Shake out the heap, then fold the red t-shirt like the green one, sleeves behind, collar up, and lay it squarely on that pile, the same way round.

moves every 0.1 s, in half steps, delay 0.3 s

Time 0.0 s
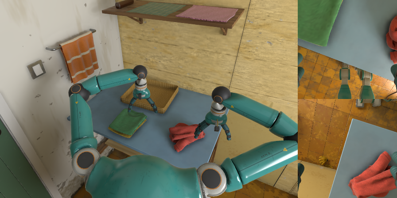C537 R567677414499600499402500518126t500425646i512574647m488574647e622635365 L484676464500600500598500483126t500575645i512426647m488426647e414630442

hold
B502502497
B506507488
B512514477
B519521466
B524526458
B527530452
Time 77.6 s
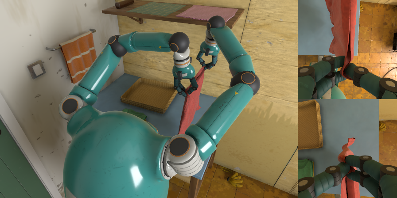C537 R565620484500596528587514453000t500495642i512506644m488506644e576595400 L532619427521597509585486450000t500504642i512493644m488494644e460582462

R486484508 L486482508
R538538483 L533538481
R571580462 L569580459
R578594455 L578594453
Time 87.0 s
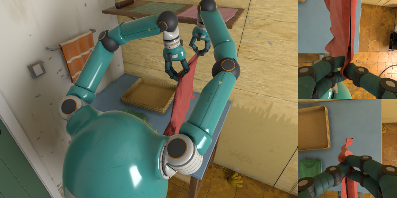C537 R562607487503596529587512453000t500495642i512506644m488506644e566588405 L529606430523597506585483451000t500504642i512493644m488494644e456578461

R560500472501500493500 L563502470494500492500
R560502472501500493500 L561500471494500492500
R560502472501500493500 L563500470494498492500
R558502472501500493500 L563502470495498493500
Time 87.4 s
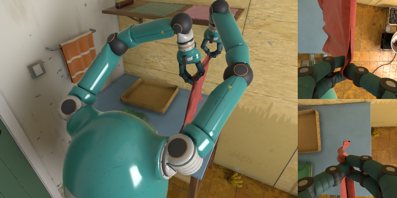C537 R575607480508595530588508453000t500495642i512506643m488506644e574589398 L544607423528596502584476452000t500504642i512493644m488494644e466580454

R558502472501498493500 L563502470495500493500
R560502472501498493500 L563502470494500492500
R560502472501500493500 L561500471494498492500
R556500473501500493500 L560500472495498493500
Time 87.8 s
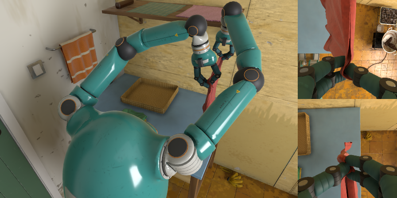C537 R588608474512594531589504454000t500495642i512506643m488506644e580591392 L558607417533595498584470454000t500504642i512493644m488494644e475581445

R552500475501500493500 L556500473495500493500
R539502480502500495500 L543500479497500493500
R527502488500500496500 L529500487
R513500494 L515500494
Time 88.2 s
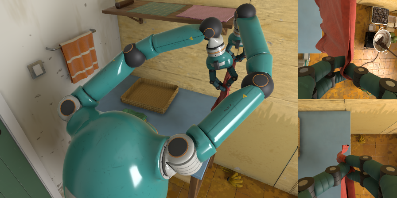C537 R602608468517593532589499454000t500495642i512506643m488506644e584592386 L572607410538592494582464456000t500504642i512493644m488494644e484584432

L504500498499500498500
hold
hold
hold
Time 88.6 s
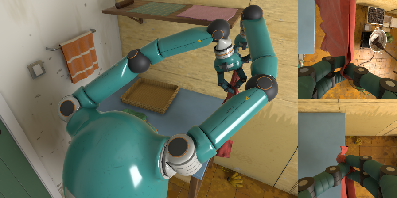C537 R605608467519593532589498454000t500495642i512506643m488506644e585592384 L575607409539592493582462456000t500504642i512493644m488494644e486585427

hold
R498498501
L497498499
hold
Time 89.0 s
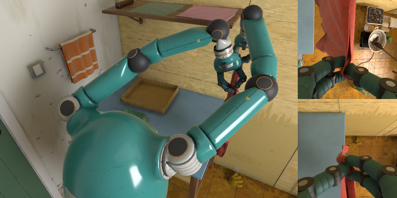C537 R605608467519593532589498454000t500495642i512506643m488506644e585592384 L575607409539592493581462456000t500504642i512493644m488494644e486585428

hold
R500500500
hold
R500502500 L500502500
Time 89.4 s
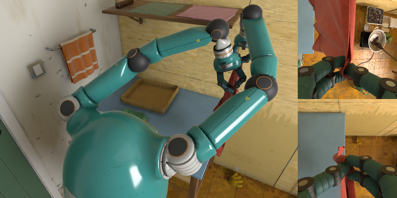C537 R604608467519593532589498454000t500495642i512506643m488506644e585592384 L575607409539592493581462456000t500504642i512493644m488494644e486585428

R502516504 L502512505498500501500
R504538509499500503500e519532509 L506530508496500502500e509522525
R506556508497500503500e532556514 L506546508496500502500e513536540
R507566506496500502500e539570514 L503558507e514548546
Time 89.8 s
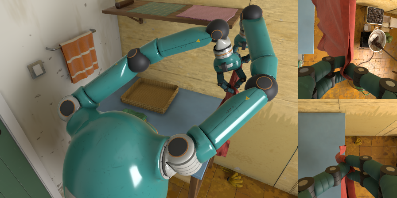C537 R604609467519593532589498454000t500495642i512506643m488506644e585593384 L575608409539592493582462457000t500504642i512493644m488494644e486586429

R502544499e533564505 L499548498500500500500e510544537
R495534493e524560505 L494540492e509542525
R495532493502500499500e520556506 L495536493e508542518
R498530495e515552509 L498534496502500499500e507542512
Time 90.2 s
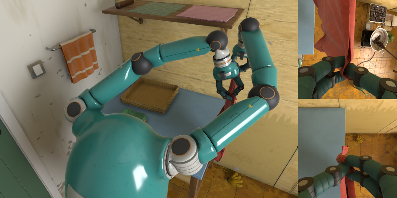C537 R606623469517594530589498454000t500495642i512506643m488506644e593607387 L576620411538592491582462458000t500504642i512493644m488494644e489595438

R499530498502500499500e513552510 L499534498e506540508
R498530496e510552509 L498534496502500499500e506540508
R498530495502500499500e510548509 L496534495e505538507
R498524496e507546510 L498528495502500499500e503536503
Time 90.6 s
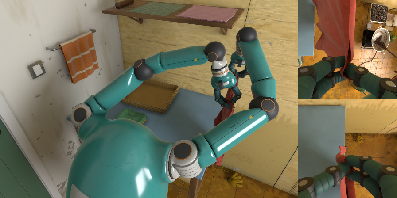C537 R605631468518593531589498454000t500495642i512506643m488506644e597619388 L576629410538592491582462457000t500504642i512493644m488494644e490605442

R498516496501500497500e501538513 L498518496e502530495
R497502497e500518509 L498506496502500499500e499514494
hold
hold
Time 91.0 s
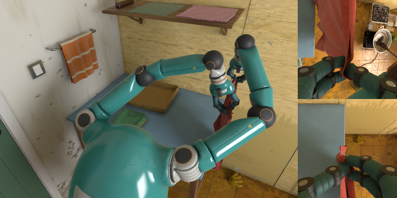C537 R605636467518593532589498454000t500495642i512506643m488506644e598629390 L575635409539592493582462457000t500504642i512493644m488494644e491613442

hold
L501502502
hold
hold
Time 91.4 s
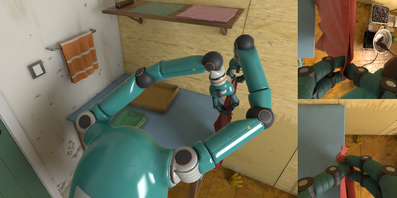C537 R604635467519593532589498454000t500495642i512506643m488506644e598630391 L575634409539592493582462457000t500504642i512493644m488494644e491613442

hold
hold
hold
hold
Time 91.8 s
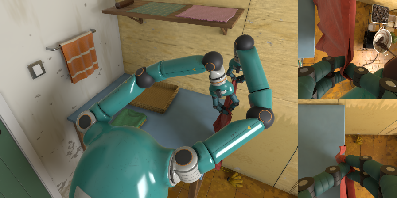C537 R604635467519593532589498455000t500495642i512506643m488506644e598630391 L575634409539592493582462457000t500504642i512493644m488494644e491613442

hold
hold
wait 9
R492504506 L491504504
R481510511499500503500e497496503 L480510509499502503500
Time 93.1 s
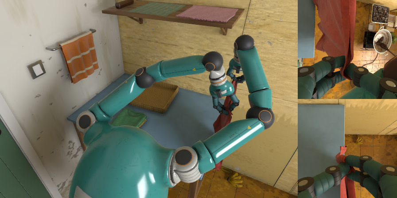C537 R604635467519593532589498454000t500495642i512506643m488506644e598630391 L575635409539592493582462457000t500504642i512493644m488494644e491613442

R466520517497500503500e495488502 L466518517
R455524522495500502500e490484507 L455522522498500505500
R450530524495500502500e488482507 L450528524498500505500
R450532524495500504500e488482507 L450530524498502505500
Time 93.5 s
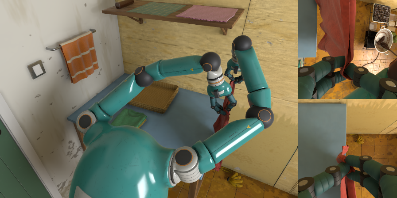C537 R600638469518593531589498454000t500495642i512506643m488506644e597629391 L571637411538592493582463456000t500504642i512493644m488494644e489613448

R451536524e491488508 L450534524498502505500
R452538525497500503500e492498517 L451536524498500505500
R454540525498500505500 L454540525498500505500
R457542526498500505500 L456542524498502505500
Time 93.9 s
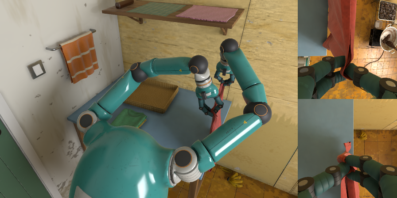C537 R589645474516595528589498454000t500495642i512506643m488506644e595625393 L560643416535593491583465456000t500504642i512493644m488494644e483616462

R456544524498498505500 L456544524498502505500
R456544524498498505500 L455544522498500505500
R456542524500500504500 L455544522498500505500
R456542524500500504500 L456544524498500505500
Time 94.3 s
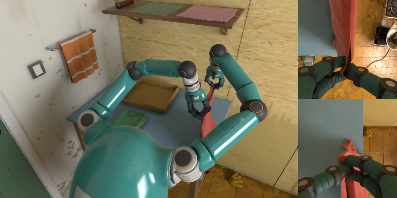C537 R579654479513596526589500455000t500495642i512506643m488506644e594628398 L550652422532594490584467456000t500504642i512493644m488494644e476620473

R458544523 L458544523498502505500
R458542523500498504500 L458542523498502505500
R456542524498498505500 L455542522498500505500
R456542524 L455544522496500506500
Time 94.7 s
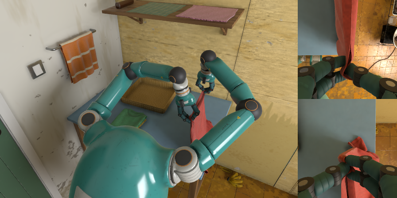C537 R569663484510596526589503455000t500495642i512506643m488506644e592631404 L540662426529595489585469456000t500504642i512493644m488494644e470626482

R458544523499500503500 L458544523496502506500
R458544523499500503500 L458544523498502505500
R458544523499500503500 L458544523498500505500
R458544523499500503500 L457544521496500506500
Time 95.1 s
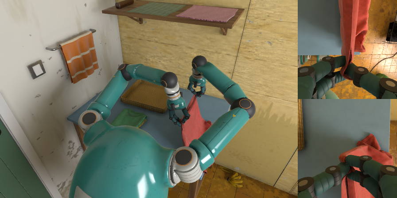C537 R559673489507597524589504455000t500495642i512506643m488506644e589635410 L530672431525596486585471457000t500504642i512493644m488495644e462633489

R458544523498500505500e482516528 L457544521496502506500
R458544523e480514529 L458546523498502505500e458526523
R458544523499500503500e478516529 L458546523498500505500e456520519
R458544523499500503500 L457544521496500506500e459524520
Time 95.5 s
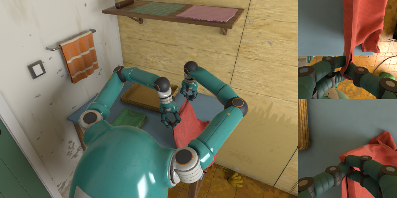C537 R550683494505597523589506455000t500495642i512506644m488506644e585639417 L521682436521596484586474457000t500504642i512493644m488495644e454639495

R458546523499500503500 L458546523496502506500
R458546523500498504500 L459544522498502505500
R459546522 L459546520498500505500
R459544522499500503500 L459546520498500505500
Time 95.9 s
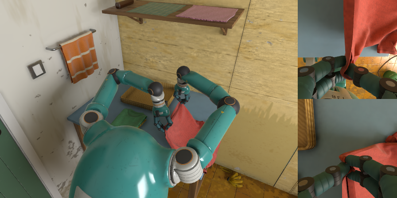C537 R540693499503597522589507455000t500495642i512506644m488506644e580643424 L511692441518597482587476457000t500504642i512493645m488495644e444645500

R459546522497500503500 L459546522498500505500
R461548521498500505500 L461548521498502505500
R463550521 L462550519498502505500
R465550520500500504500 L464550518498500505500
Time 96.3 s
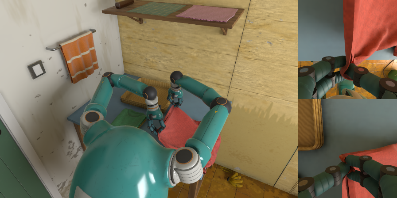C537 R531703504501598521589509456000t500495642i512506644m488506644e573649430 L502702446514597480588478457000t500504642i512493645m488495644e434652502

R465550520i500481490 L464552518498500505500
R467552519500500504500 L466552517500500504500
R468552516500500504500 L470552515500500504500
R471550515 L473548514e469518498
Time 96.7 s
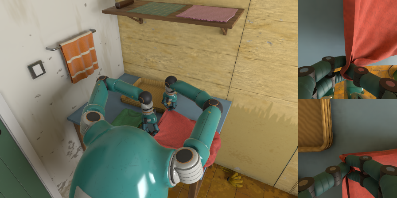C537 R523714508498598520589511456000t500495642i512506644m488506644e567655434 L494713450510597478588481457000t500504642i512493645m488495644e425658503

R479538511499500503500 L479538511499502503500
R486526508 L485526506
R495514504501500502500 L493514503
R498504501
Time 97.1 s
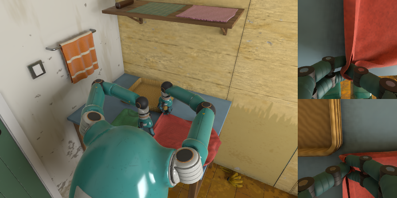C537 R517724511496598519589513455000t500495642i512506644m488506644e561661437 L488724453508597478588483456000t500504642i512493645m488495644e418663502

hold
hold
hold
Rt500521487i500484492m500484492 Lt500477485i500520490
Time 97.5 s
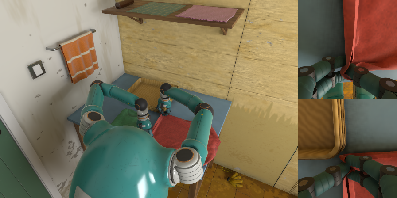C537 R516726511495598519589514456000t500495642i512506644m488506644e561663438 L487725453507597478588483456000t500504642i512493645m488495644e417664502

Rt500516491i500488495m500488495 Lt500486492i500513494m500511495
Rt500514493i500489496m500490496 Lt500502500i500499500m500498501
Rt500507497i500495499m500495499 Lt500510503i500494502m500492503
Rt500497501i500503501m500503501 Lt500511503i500493502m500491503
Rt500492502i500507502m500507502 Lt500510503i500493502m500492502
Rt500491503i500508502m500507502 Lt500504502i500497501m500497501
Rt500492503m500506502 Lt500501500
Rt500495501i500505501m500505501 Lt500501500i500498500m500498500
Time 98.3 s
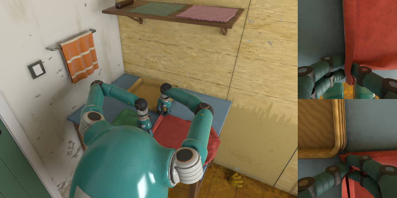C537 R516726511495598519589514456000t500493643i512507645m488508645e561663438 L487725453507597478588483456008t500513645i512488646m488488647e417664502

Rm500503500
hold
hold
Rt500498500i500502500m500502500 Lt500503500i500497500m500497500
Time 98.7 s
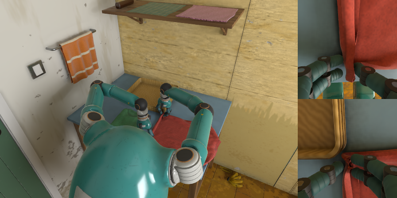C537 R516726511495598519589514456013t500484646i512514647m488514647e561663438 L487725453507597478588483456013t500516646i512485647m488485647e417664502

Ri500502500
Rt500498500m500502500
hold
Rt500497500i500503500m500503500 Lt500503500i500497500m500497500
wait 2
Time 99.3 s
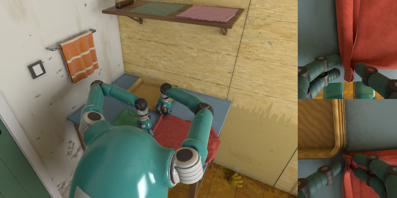C537 R516726511495598519589514456019t500481646i512517647m488518647e561663438 L487725453507597478588483456021t500520646i512481647m488481647e417664502

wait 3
R502482499t500499500i500501500m500501500 L499484503501500502500t500501500i500499500m500499500
R504462498t500498500i500502500m500502500 L499466503503498503500t500502500i500498500m500498500
R507446495498502501500 L500452504504498505500
R512442488498504501500t500497500i500503500m500503500 L502448505505498507500t500502500i500498500m500498500
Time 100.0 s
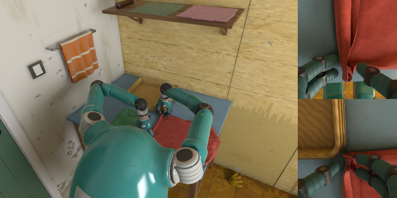C537 R516726511495598519589513456024t500479646i512520647m488520647e561662437 L487725453507597477588484456026t500522646i512479647m488479647e418663502

R522440481498508501500t500498500m500502500 L510450507505492507500
R531446476499514503500t500498500i500502500m500502500 L515456504503488507500
R531456476499514503500 L517466504503486507500
R528470479499512503500 L515478504505486507500
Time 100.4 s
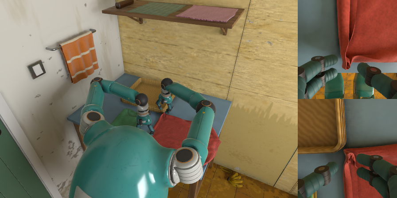C537 R519713509495598519587514452029t500476646i512523647m488522647e564655436 L487713455504598481590489459030t500524646i512477647m488477647e420656503

R517484488499508503500 L509490500
hold
hold
hold
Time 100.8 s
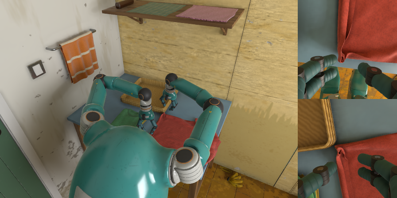C537 R524706505495598519582515445031t500475646i512523647m488523647e570651432 L490708455501599484594494467031t500525646i512477647m488477647e425653502

hold
hold
R510498498500504500500 L497496512501494502500
R524496494498508501500t500499500i500501500m500501500 L495492524502486504500t500501500i500499500m500499500e482486499
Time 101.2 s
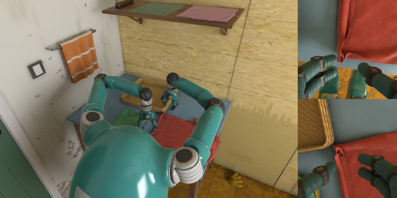C537 R525705505494598519582515445031t500475646i512524647m488523647e570651432 L490708455501599484594494467031t500525646i512477647m488477647e426653502

R537494490496514502500 L495488537502478505500e479480496
R546494486495518504500 L495488548504470509500
R555494487493522505500 L498488555506466508500
R558496488493524505500 L503490556506464508500
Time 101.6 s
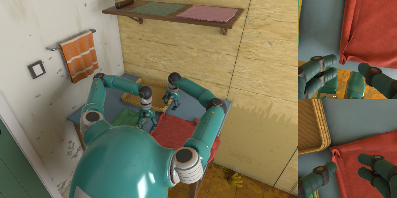C537 R529705504495598518578515440032t500475646i512524647m488524647e573651430 L489706460500599485597496476032t500525646i512476647m488476647e423651502

R556492488493524505500 L507490556508464508500
R554496489493524503500 L509494555508464508500
R553498492493524503500 L513496553505464507500
R553500492493524505500t500499500i500501500m500501500 L516498552504464505500t500501500i500499500
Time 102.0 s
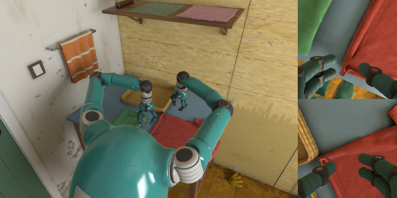C537 R541703501494599514566515426033t500474646i512524647m488524647e579650425 L489704472497599489600503502033t500525646i512476647m488476647e420648502

R553500492493526505500 L520498550506464504500
R551498493493526503500 L524498549506462504500
R548500494495526502500 L525500548503462503500
R548502494493526503500 L529504546503464503500m500499500
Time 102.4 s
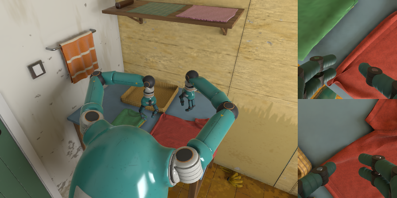C537 R553703499493599510550512414034t500474646i512525647m488525647e583650422 L493703484496600491595507530034t500526646i512475647m488476647e421648502

R549506496492526501500 L535506544503464503500
R548512499492526501500 L541510543503464503500
R546516500493526503500 L544514542504464500500e543498499
R546520500493526503500 L548518540504464500500
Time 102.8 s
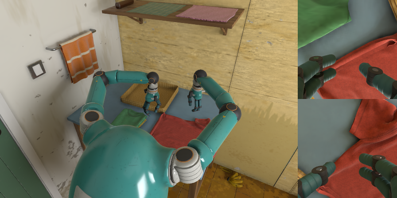C537 R564703498493600506532508406035t500474646i512525647m488525647e584651421 L499704494496600492583508556034t500526646i512475647m488475647e427648502

R546522500492528501500 L552520538503462501500
R542522501492528501500 L557520536503464501500
R538530503492528501500 L558526533503466503500
R537528504494526501500 L557526530503468503500
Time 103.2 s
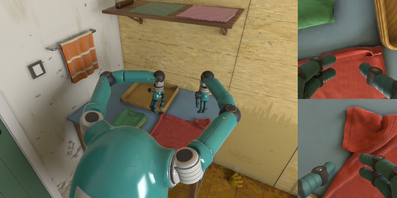C537 R574707497491600502512503401035t500474646i512525647m488525647e584653422 L509707503496600493564508577034t500526646i512475647m488475647e437650501

R529520502496520500500 L547520523503474501500
R519514503496512500500 L532512514502482499500
R509508500497506499500 L516506506
L503502503502498499500
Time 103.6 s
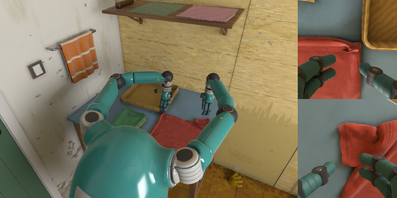C537 R582713498491600498493497400035t500474646i512525647m488525647e582656424 L521712510496600493544508590034t500526646i512475647m488475647e450653499

hold
hold
R501510502 L500510500
R501522502499498498500 L501522497
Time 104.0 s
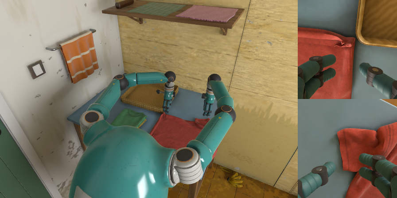C537 R583714498491600497490496401035t500474646i512525647m488525647e581657425 L523713510496600494540507591034t500526646i512475647m488475647e452653499

R501534502498498496500 L500532496498500501500
R503538501498498496500 L500538496
R503542501498498496500 L501542497
R503542501498496496500 L501540497
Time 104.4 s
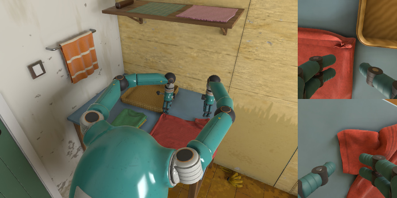C537 R583718498492600497491496400035t500474646i512525647m488525647e581659425 L523717510496600493540507591034t500526646i512475647m488475647e452656499

R502536499 L501534497498500501500
R502526499499498498500 L501524497
R500514500 L501512497
L499504498
